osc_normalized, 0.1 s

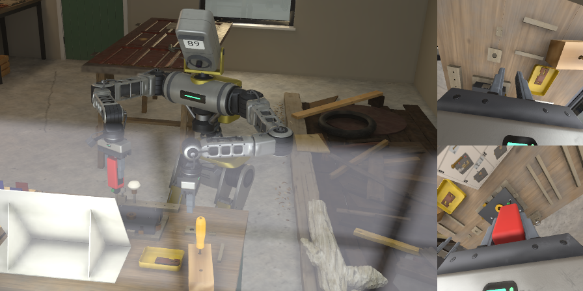R 530 -16 212, 0 0 -100, -5 -100 0, 42. L 450 240 130, 0 0 -100, 90 43 0, 24. Base. Camera 1733 1149 1027, -78 -49 -39, -55 84 3

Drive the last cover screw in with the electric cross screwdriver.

[0.000, 0.000, 0.000, 0.000, 0.000, 0.000, 0.43, 0.000, 0.000, 0.000, 0.000, 0.000, 0.000, 0.56, 0.000, 0.000, 0.000]
